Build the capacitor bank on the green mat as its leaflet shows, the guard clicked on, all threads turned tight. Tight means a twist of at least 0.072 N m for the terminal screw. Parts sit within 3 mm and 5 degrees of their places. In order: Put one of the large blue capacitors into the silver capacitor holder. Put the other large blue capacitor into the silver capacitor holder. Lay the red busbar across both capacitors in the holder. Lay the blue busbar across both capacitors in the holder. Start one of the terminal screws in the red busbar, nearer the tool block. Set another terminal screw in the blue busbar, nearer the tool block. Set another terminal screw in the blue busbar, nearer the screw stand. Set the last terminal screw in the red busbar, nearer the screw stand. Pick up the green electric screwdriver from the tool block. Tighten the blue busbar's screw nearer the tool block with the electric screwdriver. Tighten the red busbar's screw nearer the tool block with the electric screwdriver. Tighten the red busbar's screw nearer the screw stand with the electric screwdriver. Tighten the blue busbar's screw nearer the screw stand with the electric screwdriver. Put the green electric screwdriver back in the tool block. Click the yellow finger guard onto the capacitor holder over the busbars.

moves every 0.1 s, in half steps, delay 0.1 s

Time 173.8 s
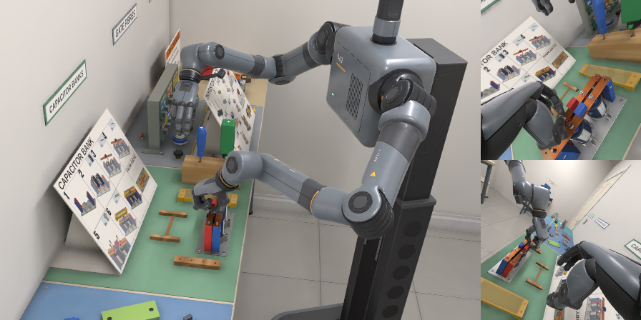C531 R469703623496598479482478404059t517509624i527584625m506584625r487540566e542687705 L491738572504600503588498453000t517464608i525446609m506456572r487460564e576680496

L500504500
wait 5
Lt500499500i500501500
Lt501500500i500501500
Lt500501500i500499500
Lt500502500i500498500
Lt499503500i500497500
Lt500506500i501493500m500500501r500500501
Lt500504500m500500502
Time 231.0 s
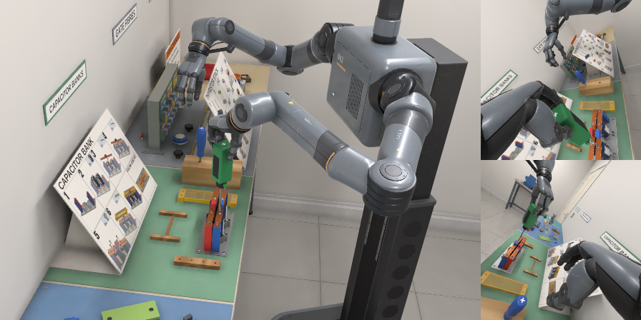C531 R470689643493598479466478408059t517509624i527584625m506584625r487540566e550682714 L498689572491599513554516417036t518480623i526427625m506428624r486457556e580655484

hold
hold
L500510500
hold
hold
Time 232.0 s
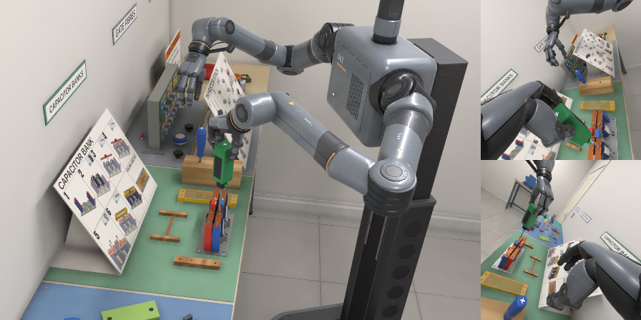C531 R470689643493598479467478408059t517509624i527584625m506584625r487540566e550682714 L498689572491599513555516418035t524480623i526427625m506431624r486457556e580656484

hold
Lt494455481i499525493
hold
hold
L500512500t493455481i499525493m500515495
hold
Lt492455481i499525493
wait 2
L500506500498492499500t491455481i499525493
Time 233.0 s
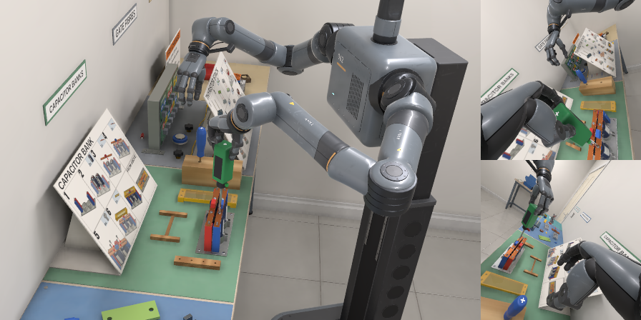C531 R471689643493598479466478408059t517509624i527584625m506584625r487540566e550682714 L498689572491599513556516419035t524480623i526426625m506431624r486457556e580656484

L498500499498478499500
L497496500499474502500
L498494499500476503500t494456481i499524493m500518494
L498492499500480503500
L498490499499486502500i499524493m500521492
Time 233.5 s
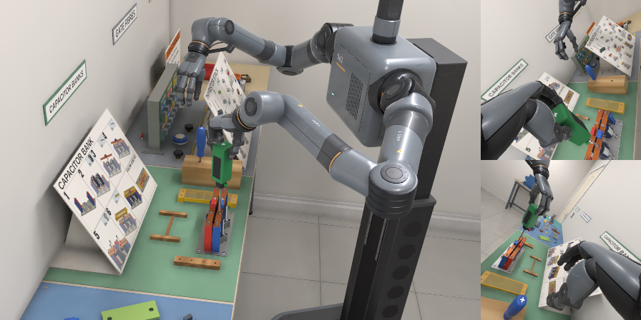C531 R470689643494598479466478408059t517509624i527584625m506584625r487540566e550682714 L498689572489599511571515432036t515479623i526427625m506428625r486457556e581657484

L500490500499492502500
L502490501499496502500t502457482i499523493
L502490501497498500500
L502490501498498499500
Lt505457482i499522493
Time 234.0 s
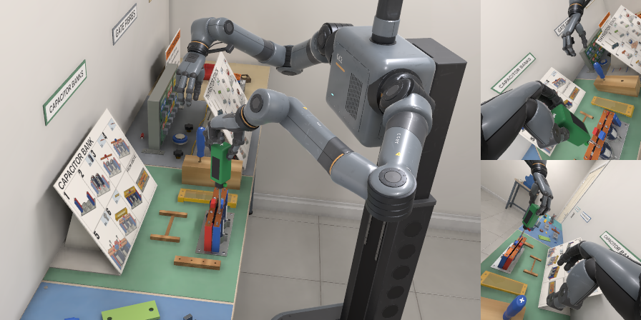C531 R470689643494598479466478408059t517509624i527584625m506584625r487540566e550682714 L498688572487599509578516440035t511479623i526428625m506427625r486457556e581659484

L503492500499500502500
L503492500499498502500
Lt507456482i499522493m500522491
L503492500498500499500
L503492500
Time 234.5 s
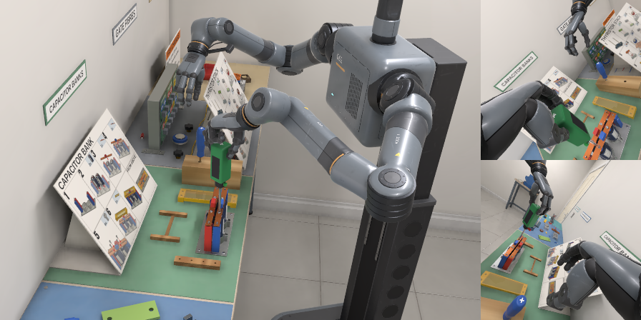C531 R470689643494598479466478408059t517509624i527584625m506584625r487540566e550682714 L498688572487599510580516443035t511479623i526428625m506427625r486457556e581659484

hold
Lt508456482i499522493
hold
hold
Lt509456482i499522493
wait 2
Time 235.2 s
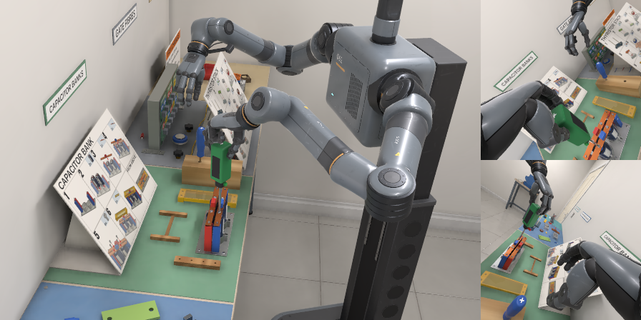C531 R470689643494598479466478408059t517509624i527584625m506584625r487540566e550682714 L498688572487599509580516443035t512480623i526428625m506427625r486457556e581659484

L504494501498498499500
L502498501
L500500500500498500500t510456482i499522493
L500500500500498500500
L502498501500498500500
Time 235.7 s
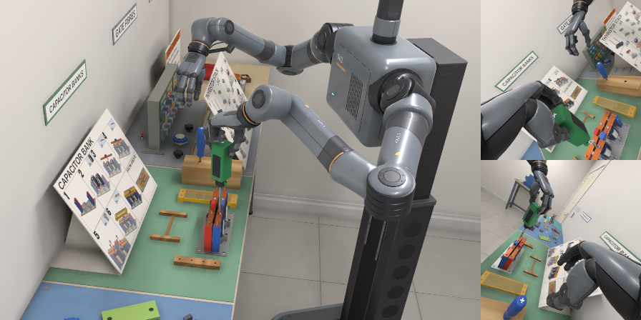C531 R470689643494598479466478408059t517509624i527584625m506584625r487540566e550682714 L498687572487599509581515443035t512480623i526428625m506427625r486457556e581659484

L502498501500498500500
hold
hold
hold
L501472506500504500500
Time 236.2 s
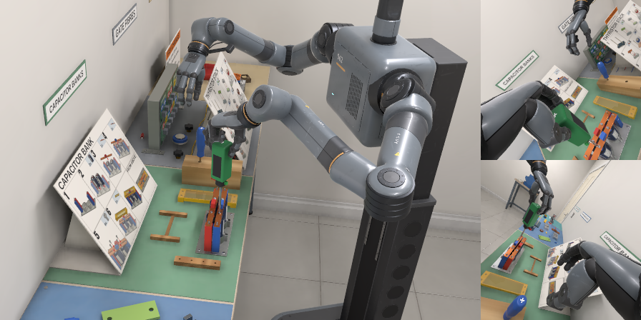C531 R470689643494598479466478408059t517509624i527584625m506584625r487540566e550682714 L498687572487599509582515444036t514480623i526428625m506428625r486457556e581659484

L502450518500510500500t509455481i499522493
L505458555500524500500e454484514
L508482589500538500500e433500529
L505492607500544500500e422510541
L504496608500544500500e421510549
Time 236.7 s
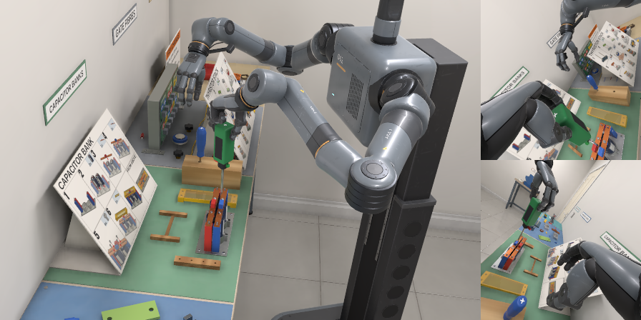C531 R470689643493598480466479408059t517509624i527584625m506584625r487540566e550682714 L499680583489599510571515431036t516480623i526428625m506428625r486457556e571657488

L507498608500544500500e422510558
L508498606502544501500e425506565
L508500606503544500500e428498567
L508504603501542498500e434498573
L508512606500542500500e438506584
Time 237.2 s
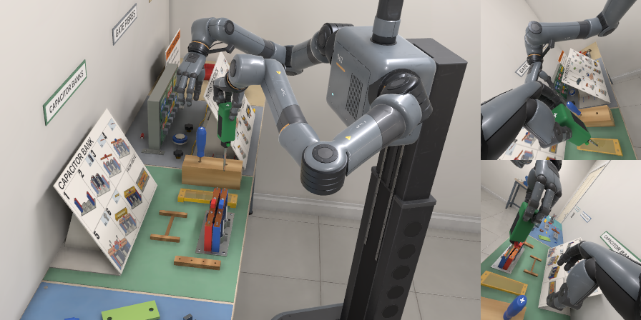C531 R470689643493598479466479408059t517509624i527584625m506584625r487540566e550682714 L501680615495599514533515407036t516480623i526428625m506428625r486457556e550658504

L507522605502542501500e447506585
L506532602503542500500
L506538592503540500500
L506540575502532501500
L504534554502522501500
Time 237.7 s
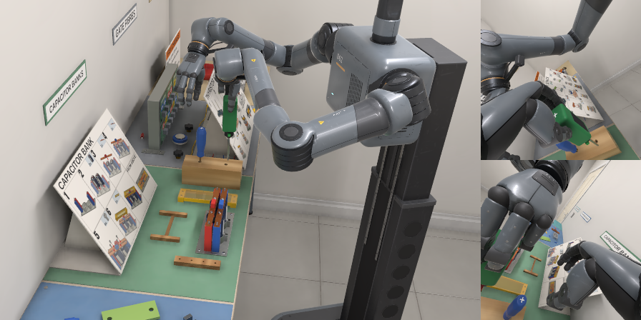C531 R470689643494598479466478408059t517509624i527584625m506584625r487540566e550682714 L503689642501599515495515401036t516480623i526428625m506428625r486457556e536660527

L503520527500512500500
hold
hold
hold
hold
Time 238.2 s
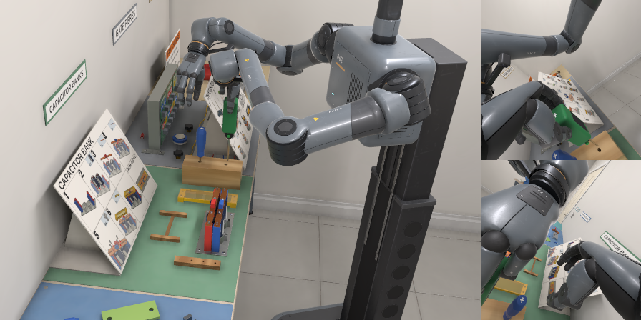C531 R470689643494598479466478408059t517509624i527584625m506584625r487540566e551682714 L504692647502599515488515402036t516480623i526428625m506428625r486457556e534661535

L500498500
hold
hold
hold
hold
L497502498
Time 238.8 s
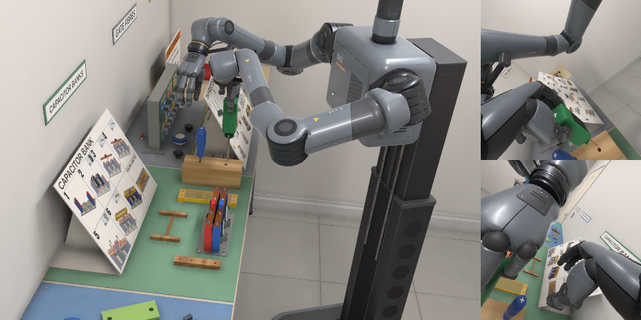C531 R470689643494598479466478408059t517509624i527584625m506584625r487540566e550682714 L504693647502599515488515402036t516480623i526428625m506428625r486457556e534661535

L491508496497500500500
L493512495
L497512498
L501514498
L501514498
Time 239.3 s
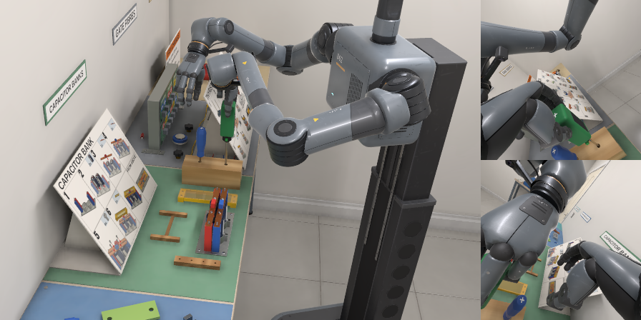C531 R470689643494598479466478408059t517509624i527584625m506584625r487540566e550682714 L502696646502599514488514402036t516480623i526428625m506428625r486457556e534662535

hold
hold
hold
hold
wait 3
L501516498
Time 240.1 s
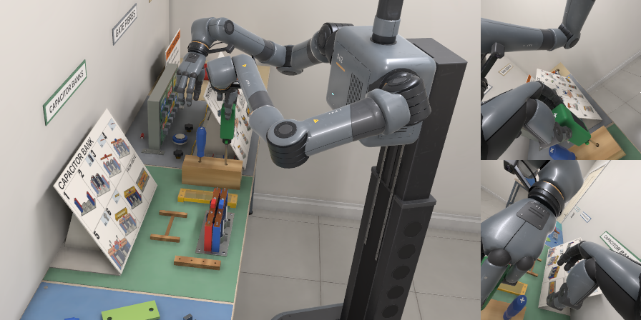C531 R470689643494598479466478408059t517509624i527584625m506584625r487540566e550682714 L502697646502599514488514402036t516480623i526428625m506428625r486457556e534663535

L501538498
L501548498
L501546498
L501536498
L503526500
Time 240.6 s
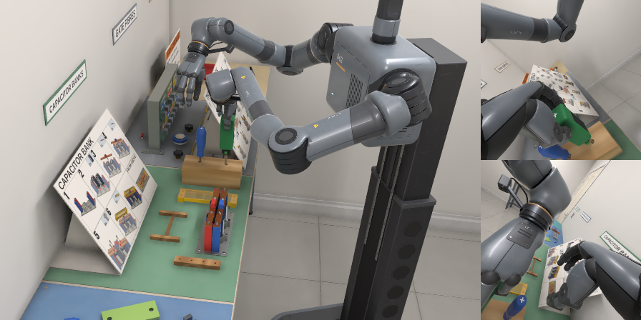C531 R470689643494598479466478408059t517509624i527584625m506584625r487540566e550682714 L502708646502599514488514402036t516480623i526428625m506428625r486457556e536667536

L502512501
L500502500
hold
hold
L503498500498500499500t504475494i500512498m499511497
Lt499500500i500501500m500501500
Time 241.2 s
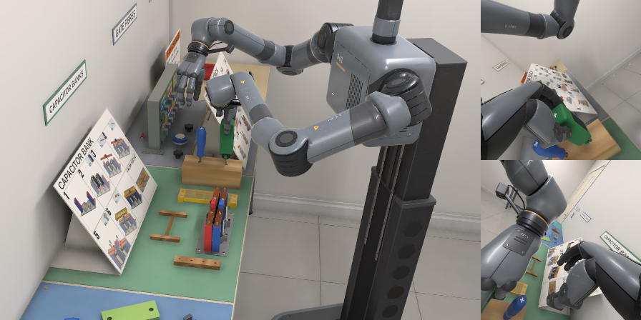C531 R470689643494598479466478408059t517509624i527584625m506584625r487540566e550682714 L502711646502599514488514402036t516480623i526428625m506428625r486457556e537669536

Lt500501500i500499500m500499500
Lt500501500i500498500m500498500
Lt500500499i500498500m500498500
Lt500501500i500497500m500497500
Lt500508500i501492500m500492500r500501504
L500500500t501511500i501487500m500488500r500501505
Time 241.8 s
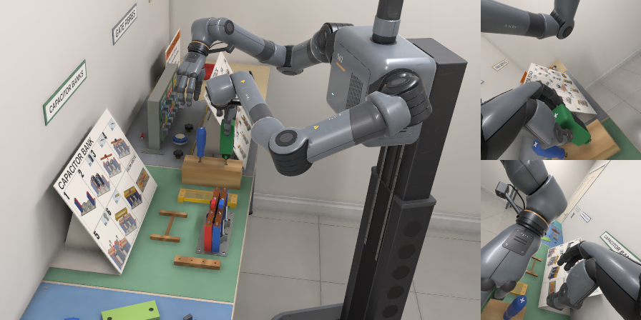C531 R470689643494598479466478408059t517509624i527584625m506584625r487540566e550682714 L502710646502599514488514402043t516484623i526424625m506424625r486457556e536668536

Lt501509500i501490500r500501505
Lt500504500i500496500m500495500r500501505
Lr500501505
Lr500501504
L500488500t500499500r500501503
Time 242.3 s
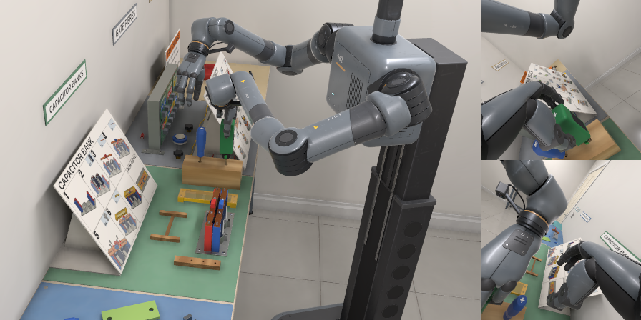C531 R470689643494598479466478408059t517509624i527584625m506584625r487540566e551682714 L502710646502599513488514402063t517493624i527414625m506414625r487459565e536668536

L500466500e492478494
L500446500e489472495
L500434500e491472496
L492442480499500504500
L478460445496500512500
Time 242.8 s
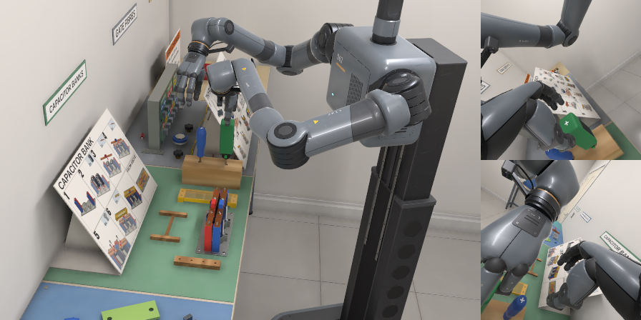C531 R470689643494598479466478408059t517509624i527584625m506584625r487540566e550682714 L502698646502599514488514402062t517493624i527414625m506414625r487460567e535664536

L468480416494500515500
L464498406494498515500
L466526413494500515500
L472556429494500515500
L481582450492500514500
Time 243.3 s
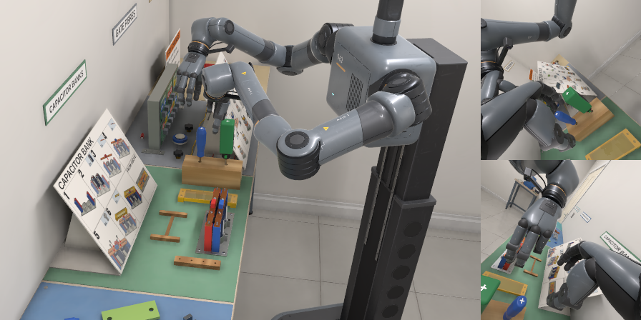C531 R470689643494598479466478408059t517509624i527584625m506584625r487540566e550682714 L493699624487599509487507401062t517493624i527414625m506414625r487460567e539661522

L490596476495500511500
L497606490497500508500e516534499
L500606497497500508500
L501606498497500508500
L503606500497500508500
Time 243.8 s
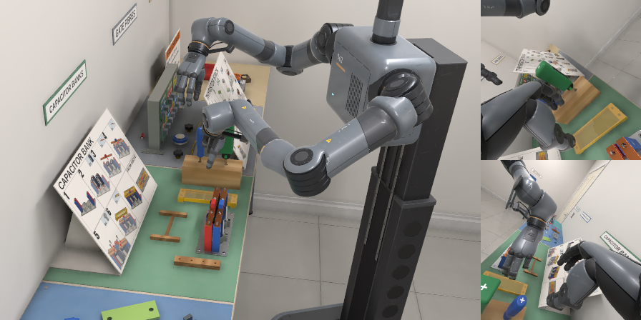C531 R470689643494598479466478408059t517509624i527584625m506584625r487540566e550682714 L490726619478597505487502401062t517493624i527414625m506414625r487460567e544670518

L503598500497500508500
L503582500498500506500
L501554498
L500524500499500502500
hold
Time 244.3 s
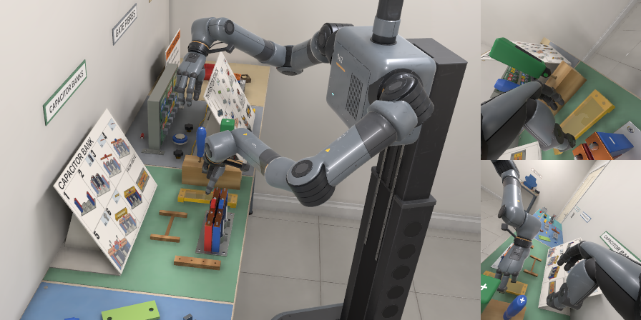C531 R470689643493598479466478408059t517509624i527584625m506584625r487540566e550682714 L490746619474596504487501401062t517493624i527414625m506414625r487460567e548680522

hold
hold
hold
L497526498502498501500
L493552495
L497556498
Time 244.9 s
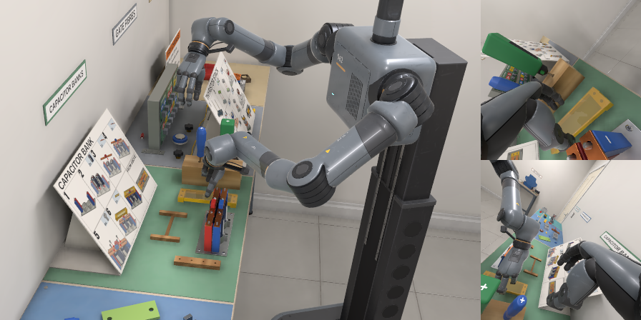C531 R470689643493598479466478408059t517509624i527584625m506584625r487540566e550682714 L490750619473596504488500401062t517493624i527414625m506414625r487460567e548681523

L498542499
L500524500
hold
hold
hold
Lt500495500i500504500m500505500
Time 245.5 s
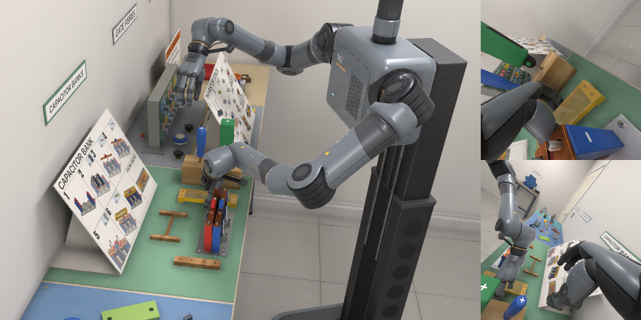C531 R470689643493598479466478408059t517509624i527584625m506584625r487540566e550682714 L489758619473596504488501401062t517493624i527414625m506414625r487460567e549684526

hold
Lt500495500i500504500m500505500
Lt500496500i500504500m500506500
Lt500496500i500505500m500506500
Lt500496500i500505500m500506500
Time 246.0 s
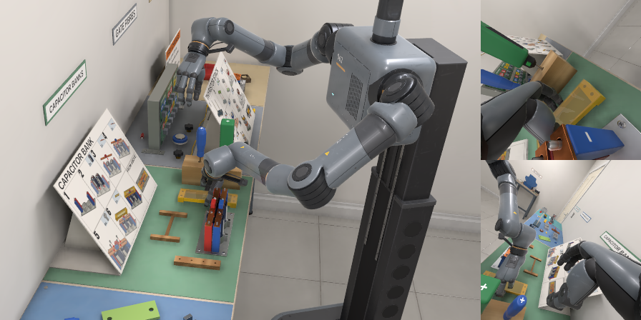C531 R470689643494598479466478408059t517509624i527584625m506584625r487540566e550682714 L489758619473596504488501401050t517487624i527419625m506421625r487460567e549684526

Lt500496500i500505500m500506500
Lt500501500i499506500m500501499
Li500501500m500502499
Lt501482497i499508498m500509497r500500499
Lt503464491i499515496m500517495r500500497
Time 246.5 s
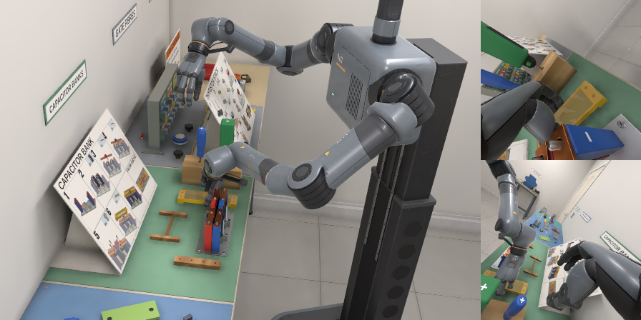C531 R470689643494598479466478408059t517509624i527584625m506584625r487540566e550682714 L489758619473596504488501401046t516487624i526425625m506425625r487460567e549684526

Lt505452483i498522494m500522492
L500484500500498500500t505454484m500522492r500500497
L500460500500494500500t506454483i498524494m500524491r500500497
L500434500500486500500r500500497
L502412501500476500500r500500497
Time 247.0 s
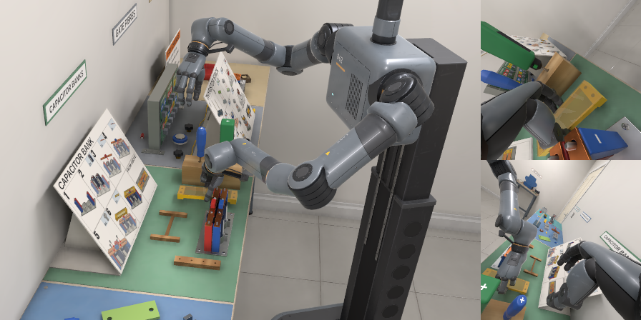C531 R470689643494598479466478408059t517509624i527584625m506584625r487540566e550682714 L489752619473596503491501400041t516483623i526426625m506425624r487460562e549683525

L502402497502464501500
L505402489502456501500r500500497
L506416477500450500500
L507438463500444500500
L509462450500440500500r500499499
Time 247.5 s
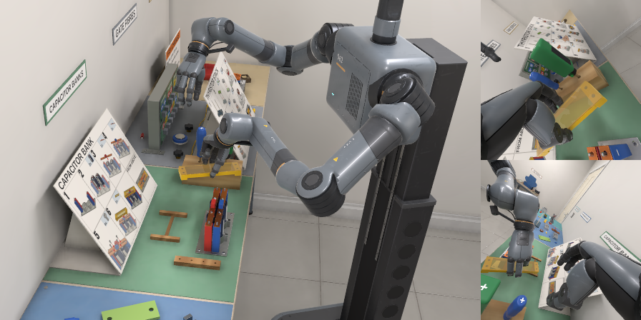C531 R470689643494598479466478408059t517509624i527584625m506584625r487540566e550682714 L490728615474596493529501404041t516483623i526426625m506426624r487460558e553683518

L512476442500438500500
L512488438500440500500
L512498435500440500500r500499499
L510502434500440500500
L511504432500440500500
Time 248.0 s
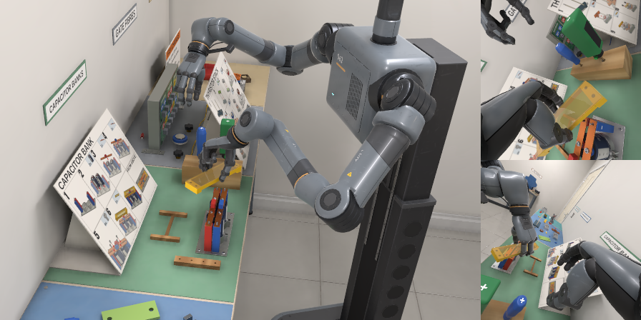C531 R470689643494598479466478408059t517509624i527584625m506584625r487540566e550682714 L493723599481597483573502431041t516483623i526426625m506426624r487459557e565691514

L511506432498440499500
L511508432498440499500
L511518446498450499500e521516505
L506534467498466499500e514512508
L502534484498480499500e509510509
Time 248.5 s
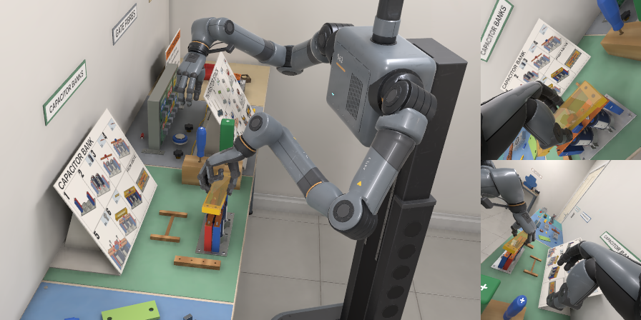C531 R470689643494598479466478408059t517509624i527584625m506584625r487540566e550682714 L496725582493597476598502479041t516483623i526426625m506426624r487458557e573697514

L502518497
L502506501
hold
hold
hold
hold
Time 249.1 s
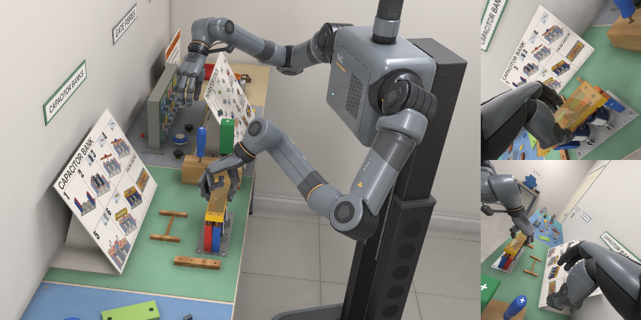C531 R470689643494598479466478408059t517509624i527584625m506584625r487540566e550682714 L496730580496597475599501487041t516483623i526426625m506426624r487458557e575698515

hold
L498504503
L495510507503498500500
L495514507
L498514503t508454482m500523492r500499500
L502512501
L500512500
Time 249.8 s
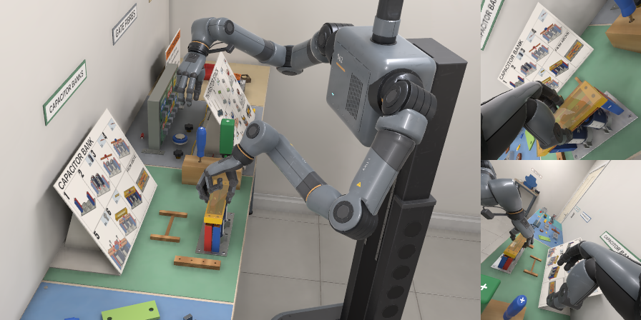C531 R470689643494598479466478408059t517509624i527584625m506584625r487540566e550682714 L495732581497597476599500488041t516483623i526426625m506426624r487458557e575699516

L501508498
hold
hold
L500502500
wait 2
L500508500
L500512500
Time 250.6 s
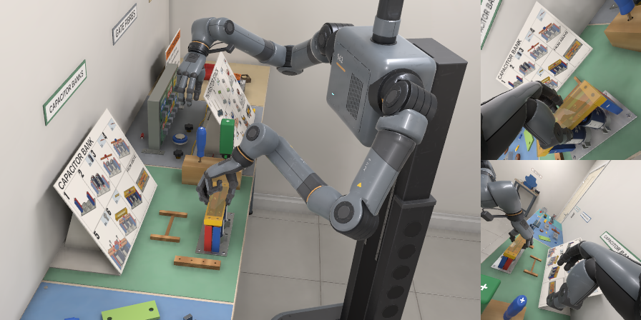C531 R470689643493598479466478408059t517509624i527584625m506584625r487540566e550682714 L495734581497597476599501488041t517483623i526425625m506425625r486457557e575699516

L503516500
L501522498
L500526500
L501530498t505455483i498524493m500524491
L501534498
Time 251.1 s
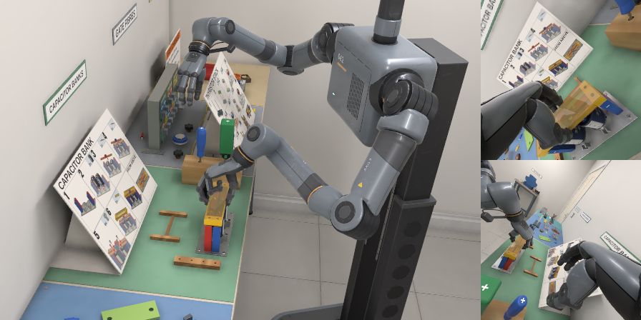C531 R471689643493598479467478408059t517509624i527584625m506584625r487540566e550682714 L495734581496597476599502488041t516483623i526425625m506425625r486457557e575699517

L501538498
L501538498
hold
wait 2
L502528497
L502522497
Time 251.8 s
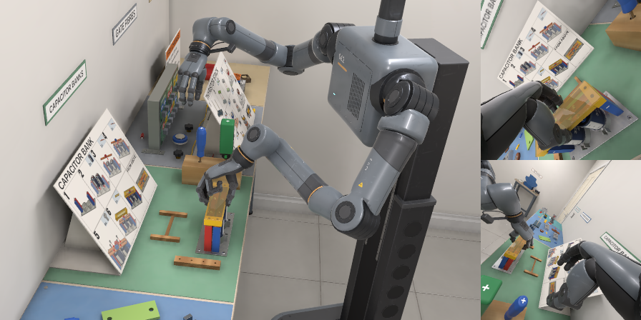C531 R471689643493598479467478408059t517509624i527584625m506584625r487540566e550682714 L495735581495597476599502489041t514483623i526426625m506426624r486457557e575699517

L501514498
L501508498
L501502498
L503496500
L503494500
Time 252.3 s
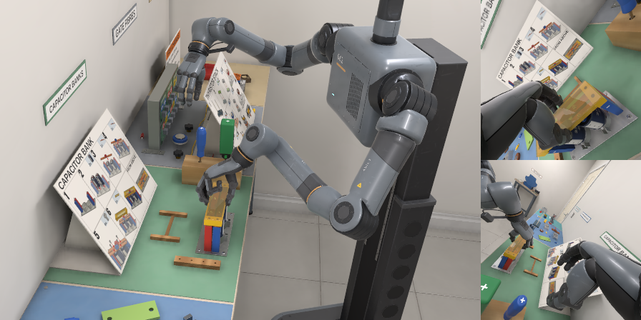C531 R470689643493598479466478408059t517509624i527584625m506584625r487540566e550682714 L495734581497597476599501489041t515483623i526426625m506426624r486457557e575699517

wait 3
L503496500500500500500
hold
hold
Lt502476495i499512498m500513497
L502496501t501500500i500501500m500501500
Lt500501500i500499500m500499500
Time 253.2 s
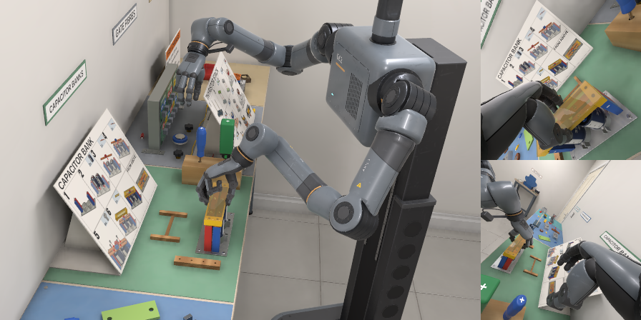C531 R470689643494598479466478408059t517509624i527584625m506584625r487540566e550682714 L495734581497597476599500489042t516484623i526425625m506425625r486457557e575699517

Lt500501500i500499500m500499500
Lt500501500i500498500m500498500
Lt500502500i500498500
Lt500507499i501492499m500492499r500501504
Lt501506500i501492499m500492499r500502506
Lt501504500i500495499m500494499r500502507
